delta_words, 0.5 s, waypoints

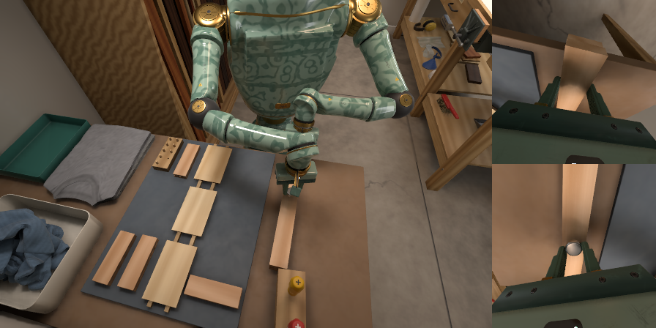R 122 695 409, -1 100 0, -100 -1 -6, 30. L 162 728 564, -9 93 -35, 97 0 -24, 50. Base. Camera 1569, -3 80 60, 100 3 0

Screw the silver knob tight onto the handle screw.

R left 1 down 5 cw 64 close 30 L right 0 close 10 B500500500
